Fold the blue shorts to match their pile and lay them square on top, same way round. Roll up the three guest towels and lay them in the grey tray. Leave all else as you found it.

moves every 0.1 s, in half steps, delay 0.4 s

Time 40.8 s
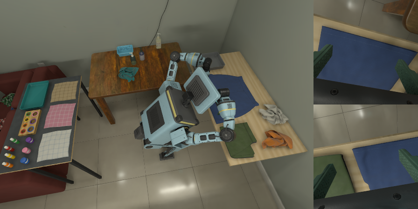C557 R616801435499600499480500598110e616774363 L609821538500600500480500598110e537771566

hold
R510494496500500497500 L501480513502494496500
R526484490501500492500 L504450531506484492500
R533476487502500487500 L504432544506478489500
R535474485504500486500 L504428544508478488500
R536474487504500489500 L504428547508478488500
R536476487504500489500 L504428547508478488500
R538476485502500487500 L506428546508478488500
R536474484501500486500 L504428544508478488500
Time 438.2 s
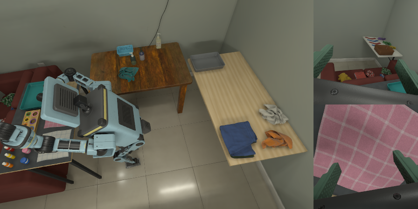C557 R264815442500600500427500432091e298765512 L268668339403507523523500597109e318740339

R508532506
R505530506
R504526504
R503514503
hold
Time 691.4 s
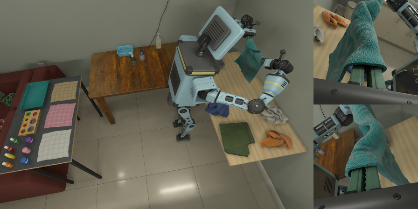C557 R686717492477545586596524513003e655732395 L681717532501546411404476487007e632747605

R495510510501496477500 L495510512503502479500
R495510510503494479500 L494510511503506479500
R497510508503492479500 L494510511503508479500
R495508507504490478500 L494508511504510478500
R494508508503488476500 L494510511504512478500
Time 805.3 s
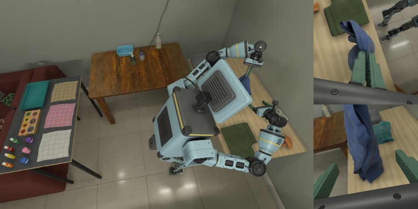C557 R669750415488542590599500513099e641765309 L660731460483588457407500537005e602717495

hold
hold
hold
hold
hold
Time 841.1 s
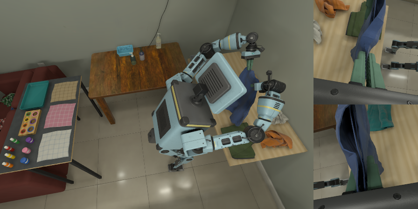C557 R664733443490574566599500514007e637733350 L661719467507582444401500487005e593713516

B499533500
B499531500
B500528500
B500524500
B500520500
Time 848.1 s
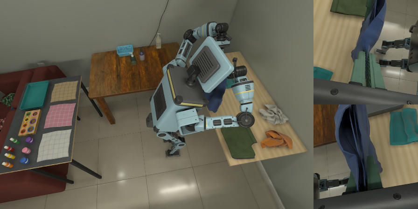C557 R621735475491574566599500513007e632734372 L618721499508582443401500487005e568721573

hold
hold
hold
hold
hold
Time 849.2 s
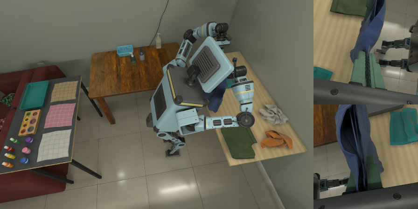C557 R620735475491574566599500513007e632734372 L617721499507582443401500487005e567721573

R472500495 L472500495e498514507
R472500495 L473502497e493508507
R472500495 L473500497
R475500496 L475500496
R479500497499500499500 L479502497
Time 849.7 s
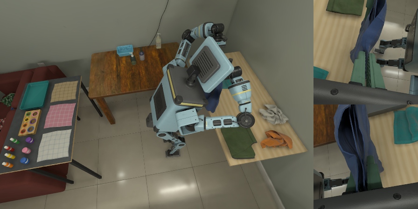C557 R612735474491574566599500513007e631732371 L609721497508582443401500487005e565722575

R482502497 L482502497
R485506498 L485506498
R486510496 L485512498
R487520498 L487520498
R489530499 L489528499
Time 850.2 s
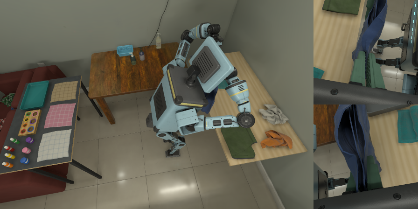C557 R605736473492575566599499513007e631730371 L602721496508582443401500487005e562724577

R489538499 L490536501
R490540498 L492542499
R496540498 L494542500
R499538499 L497538500
R500538500e502516490 L500536500e485512508
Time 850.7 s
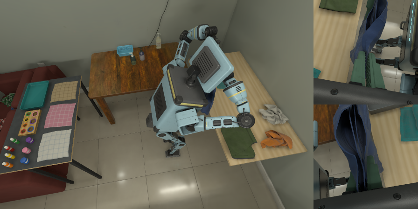C557 R601741472492575566599500513007e632733370 L598727496508582443401500487005e559728579

R500536500 L500536500
R501536499 L500536500
R503536500 L501538501
R503538500 L503538503
R503536500 L501538501
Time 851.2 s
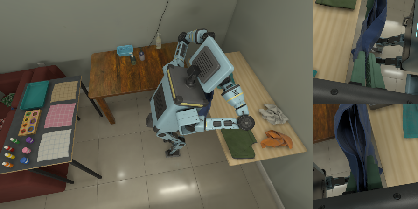C557 R600751472491575566599500513007e632738369 L597737496508582443401500487005e556732582

R501536499 L503536500
R501536499 L503536500
R504536499 L503536500501500499500
R503536500 L503536500
R503534500 L504534502
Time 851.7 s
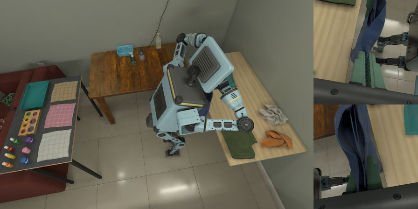C557 R601762472491575566599500513007e633744367 L597748496508582443401500487005e553737584

R504534499 L504534502
R504534499 L504534502
R506532500 L504532502
R506530500500500503500e499516493 L504530502500500503500
R507528502 L507528502
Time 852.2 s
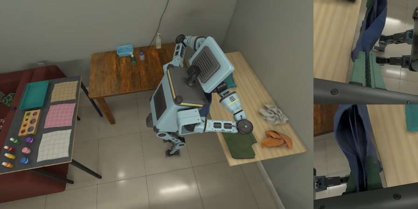C557 R601772472491575566599500513007e634750366 L598758496508582443401500487005e552741585

R508528501 L510528502
R510528499500500503500 L510528502500498503500e501504499
R511526501 L511528501e501500499
R511526501499500501500 L513526502
R511524501499500501500 L514524504501500501500
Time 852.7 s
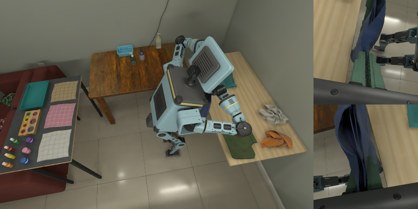C557 R603781472490574566599501513007e634756364 L600767496507582443401499487005e551744586

R514522501 L514522504500500503500
R514522501 L513522502
R513520499500500503500 L513522502
R511520501 L513520502501500501500
R511518501 L513518502500500503500
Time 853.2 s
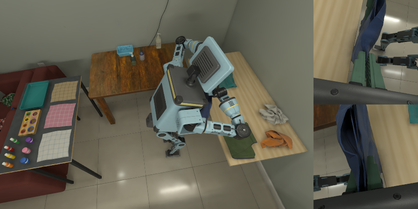C557 R606788473489575566599503514007e633761363 L603774497506582443401497486005e552745586

R511516501 L513518502
R511516501 L510516502
R506510500500500503500 L506508500
hold
hold
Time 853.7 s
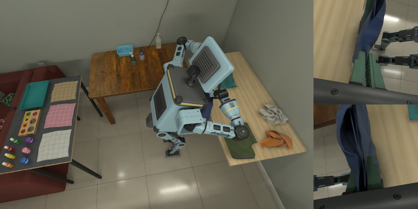C557 R609794473488575566599504514007e633765362 L607780497504582443401495487005e554747585

hold
hold
hold
hold
hold
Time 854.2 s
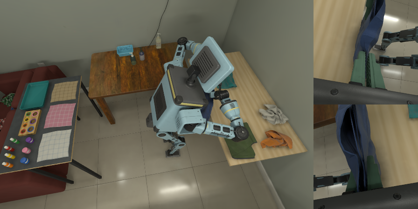C557 R611796473487574566599505514007e632767362 L608782497504582443401495487005e555748585

hold
hold
hold
hold
hold
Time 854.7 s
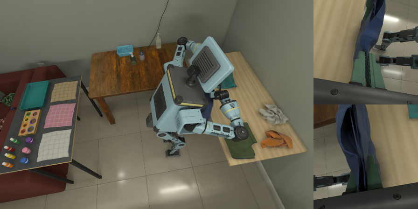C557 R611796473487574566599505514007e633767362 L608782497504582443401495487005e555748585

hold
hold
hold
hold
hold
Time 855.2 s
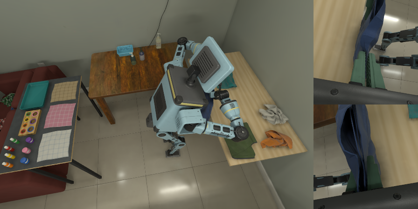C557 R611796473487574566599505514007e633767362 L608782497504582443401495487005e555748585

hold
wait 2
R508500501 L507500502500500503500
R517500501 L517502504
R520502501500500503500 L521504503500500503500
R520504501 L521504503501500504500
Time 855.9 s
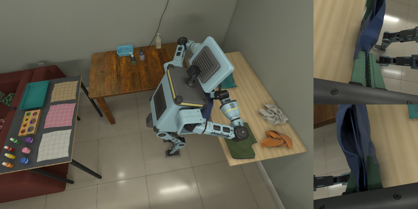C557 R611796473487574566599505514007e633767362 L608782497504582443401495487005e555748585

R521504503498502504500 L522504504501500504500
R523504501500502506500 L524504503500500503500
R521504503 L525506504498498504500
R524506503500500503500 L525506504
R524506503498500504500 L525506504501500504500
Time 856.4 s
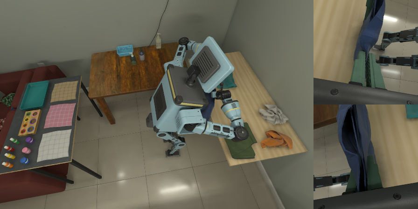C557 R614797474486574565599507514007e632768362 L612783498502582443401493487005e558748584

R525506502498500504500e501498501 L528508505500500506500e522494491
R528506502500500506500e501498501 L528508505500500506500
R528508502 L528508505
R527510503500500503500 L528510505501500504500
R527510503500502506500 L529512506500500506500
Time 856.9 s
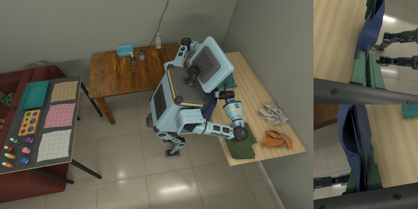C557 R621799475483574565599511513007e632769362 L619784499499582442402489486005e564748583

R530510503500502506500 L531512505500500506500
R530510503500500506500 L531512505500500506500
R528512502500500506500 L531512505500500506500
R528512502500500506500 L531514505500498506500
R528514502500500506500 L531516505500498506500
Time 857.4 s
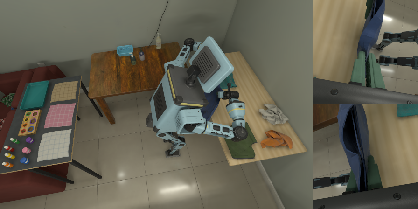C557 R628801476480573565598515513007e632771363 L627787500495581442402484487005e570748580

R528516502500500506500 L531518505500500506500
R528518502498500507500 L531518505500500506500
R528518502 L531518505500500506500
R527518503498500504500 L529520506500500506500
R527518503498502507500 L528520505501500507500e528504481
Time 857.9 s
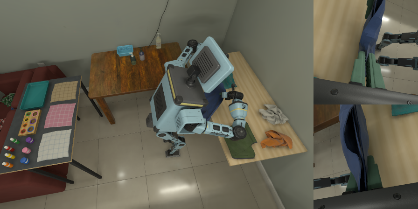C557 R636805477476572564597521513007e632774366 L636791501491580441403479486005e577749576

R527518503500502506500 L528520505501500507500e525502480
R527520500500500506500 L528520505500500506500e524506482
R525518502500500506500 L527522506500500506500e525508480
R525520502500500506500 L527522506500500506500
R525516502 L528518505
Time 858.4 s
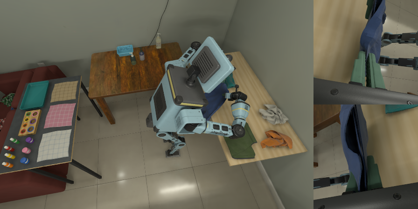C557 R644810478472572563596527513007e632776370 L644796502485579440405473487005e584752572

R525520502500500503500 L525520504500500503500
R525520502500500503500 L522520504
R524520500500500503500 L525520504500500503500
R523518501500502503500 L522520504501500504500
R523518501 L522520504
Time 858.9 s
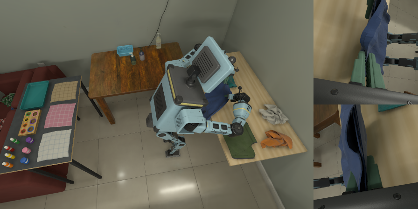C557 R651815479468571563594531513007e632779375 L652802503482578440406468487005e591754566

R520518501499500501500 L520518504501498501500
R520518501 L518518503500500503500
R520518501500500503500 L518518505500500503500
R518518500 L517518504
R516516500500500503500 L517516504501500501500
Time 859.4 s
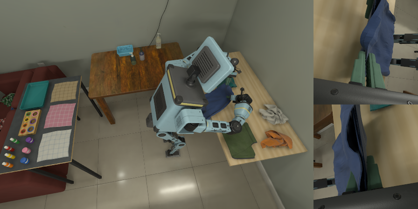C557 R657821480467570563593534512007e631781381 L659808504480577439407465487005e597757561

R516514500 L515516502500500503500
R516514500 L514516504
R513512499499502501500 L514512504501500501500
R508506501 L508506503
R504502499500500500500
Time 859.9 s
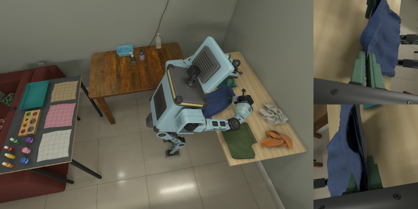C557 R662826480464569563592536513007e631782387 L663813505478576439408464487005e601760555

hold
L499500501
hold
hold
hold
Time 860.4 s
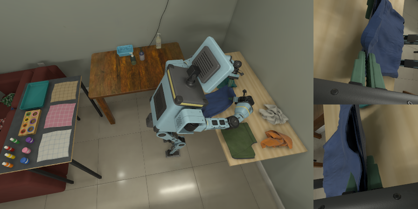C557 R664829481464569563592537512007e630782391 L666816505477576439408463487005e603762552

hold
hold
hold
hold
B501500500
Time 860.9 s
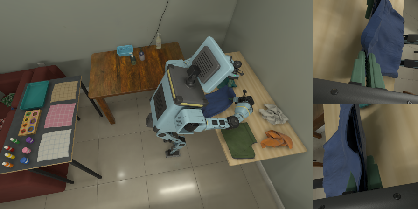C557 R664829481464569563592537512007e630782391 L666816505477576439408463487005e603762552

B509500500
B523500500
B537499499
B549499499
B556500499
B558500499
B555500500
B549500500
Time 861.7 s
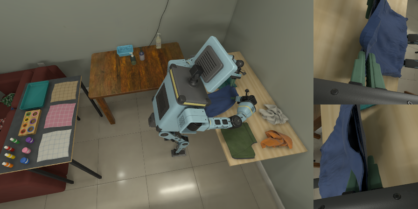C557 R672828482464569563592537512007e639782392 L674815506478576439408463487005e612762553

B539500499
B525500499
B510500500
hold
hold
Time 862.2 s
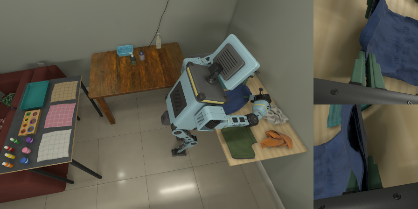C557 R704829485464569563592537512007e669782396 L706816510477576439408462488005e643762557

hold
hold
hold
hold
hold
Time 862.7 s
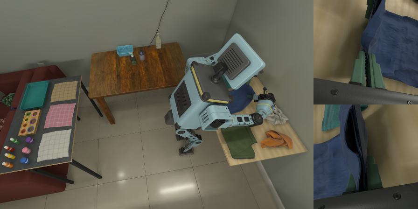C557 R709828486464569563592537512007e675782396 L711815510477576439408463488005e649762557

R500500500 L500498500
hold
R500508500 L500506500e499516501
R497524500500500503500e503528497 L497526500500500503500e500550506
R497542500e506552492 L497544500e498578510
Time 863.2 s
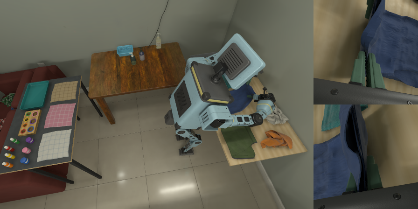C557 R710829486464569563592537512007e675782396 L712816510477576439408463488005e649762557

R500544500e509560486 L499546501e499586511
R503530500e511552485 L501530501e498574510
R501516499500500497500e508536491 L501516501500500497500e498556504
R501500499e503514495 L501500501e499534499
hold
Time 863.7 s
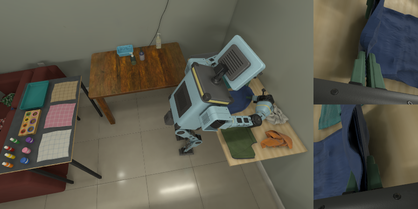C557 R709835486463569563592538512007e676789396 L711822510476576439409461488005e649772558

hold
hold
L500502500
hold
R503502500 L504504502
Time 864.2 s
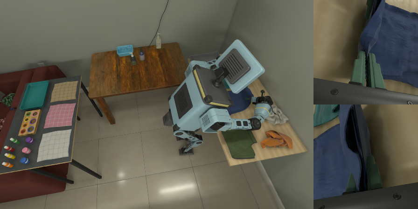C557 R710838486464569563592537512007e678796394 L712825510477576439408463488005e649785559

R504504502500500503500 L507506502
R506504500 L508508501501500499500
R506504500500500503500 L508508501
R504504502500500503500 L507508502
R504504502500500503500 L507508502499500499500
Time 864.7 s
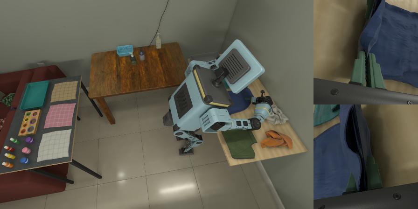C557 R710839486464569563592537512007e677796394 L712826510477576439408463488005e649785559

R507504502500500503500 L508508501
R505504503500500503500 L508508501
R504504502500500503500 L507508502501500499500
R503504500500500503500 L507510502
R504504502500500503500 L507510502
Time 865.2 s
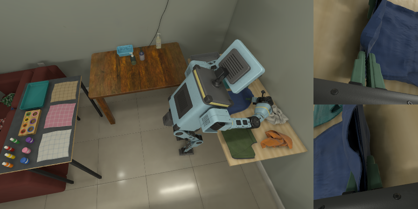C557 R711840486462568562591540512007e677796399 L715828511478576439408464488005e651786557

R504504502501498504500 L507510502
L507508502501500499500
R503502500500500503500 L508508501
R503502500498500504500 L507508499
R503502500 L506510500
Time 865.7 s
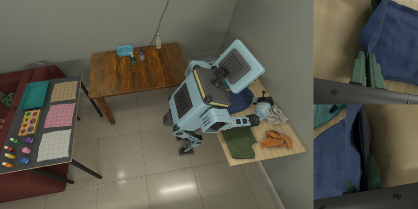C557 R713841487460567562590542512007e677795402 L717831511479577439407465487005e652786555

R503502500 L507510502500500497500
R503502500 L507510502
R503502500 L506510500
R503502500500500503500 L506510500
R503502500 L507510502501500499500
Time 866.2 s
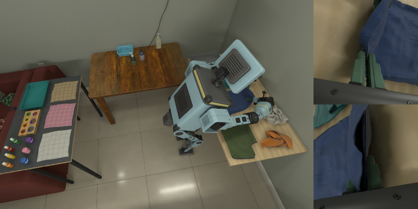C557 R713842487458566562588545512007e676794406 L719833511479577440407465487005e653786552

R503502500 L507510502500500497500
L507510502
R501502499 L507510502501500499500
R503502500 L507508502
R503502500 L505510503500500497500
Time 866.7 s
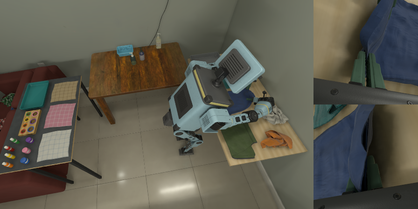C557 R714843487457566562588546512007e676793410 L721836512481577440406467487005e654787550

L505510503
R501502499 L505510503
R503502497 L507510502501500499500
L505510503
L505512503503498497500
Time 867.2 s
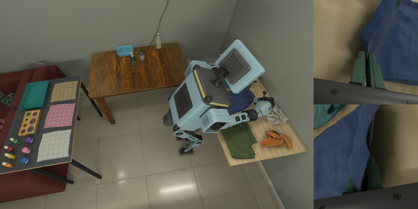C557 R715843487457566562588546512007e675792412 L722839512482578439406469488005e656788547

R501500499500500503500 L505512503
L504510504501500499500
hold
hold
hold
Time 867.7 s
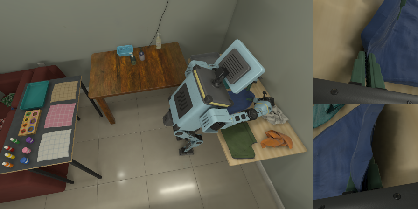C557 R715844487457566562588546512007e675791413 L724841512484578439405470487005e656788545

R504500499499502499507 L500502503503500500510
R503500500500502497518 L500502503503500500520
R501498499501502499500
R500500500
hold
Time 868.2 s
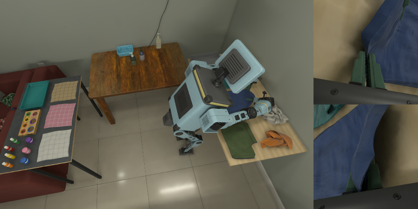C557 R715844488456565561587547512007e674790416 L725842511484578439405471487005e657788544

R500500500500500500504 L500498500500500500504
R505496493 L501494504501500499500
R510494484500500497500 L502490509502500496500
R516490475502500493500 L503486513502500493500
R520490469502500490500 L505480514501500492500
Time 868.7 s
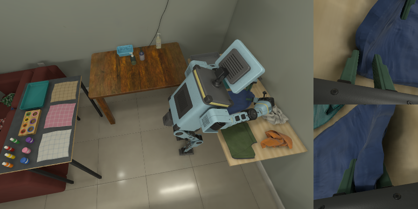C557 R715844488457566562588546511029e675791413 L724842512484579440405471487029e657788544

R524486463501500486500 L506474519501500489500
R522484459501500483503 L503472521502500487503
R517480456503500482500 L499468523502500487500
R513476457503500479500 L494466521501500486500
R504470459503500476500 L490464516501500486500
